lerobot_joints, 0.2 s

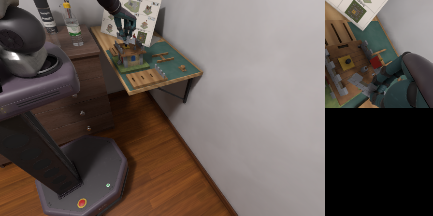R joints 27 6 39 133 -26 5 14, 428 88 978, 4 -8 -100, 94 35 1, 2, tips 15 37 124, 24 54 126, 6 54 125, -10 42 56, -22 41 51. Torso joints 681. Base. Camera 68 -573 1293, 48 49 -73, 77 -63 9
{"j1.pos": 26.5, "j2.pos": 6.1, "j3.pos": 39.0, "j4.pos": 133.3, "j5.pos": -26.2, "j6.pos": 4.7, "j7.pos": 14.2, "grip.pos": 2, "thumb_x.pos": 14.8, "thumb_y.pos": 37.4, "thumb_z.pos": 124.4, "index_x.pos": 23.8, "index_y.pos": 53.7, "index_z.pos": 125.9, "middle_x.pos": 5.9, "middle_y.pos": 54.2, "middle_z.pos": 125.3, "ring_x.pos": -10.4, "ring_y.pos": 41.9, "ring_z.pos": 56.1, "little_x.pos": -21.9, "little_y.pos": 41.3, "little_z.pos": 51.5, "t1.pos": 681.1, "forward.pos": 0.0, "left.pos": 0.0, "turn_left.pos": 0.0}

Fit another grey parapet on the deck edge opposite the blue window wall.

{"j1.pos": 39.1, "j2.pos": 9.3, "j3.pos": 54.7, "j4.pos": 129.9, "j5.pos": -9.4, "j6.pos": 7.0, "j7.pos": -9.7, "grip.pos": 0, "thumb_x.pos": 16.0, "thumb_y.pos": 48.2, "thumb_z.pos": 120.8, "index_x.pos": 22.4, "index_y.pos": 47.9, "index_z.pos": 123.8, "middle_x.pos": 6.1, "middle_y.pos": 49.1, "middle_z.pos": 123.6, "ring_x.pos": -10.6, "ring_y.pos": 42.0, "ring_z.pos": 55.8, "little_x.pos": -21.4, "little_y.pos": 41.0, "little_z.pos": 51.8, "t1.pos": 681.4, "forward.pos": -0.1, "left.pos": -0.1, "turn_left.pos": 0.0}
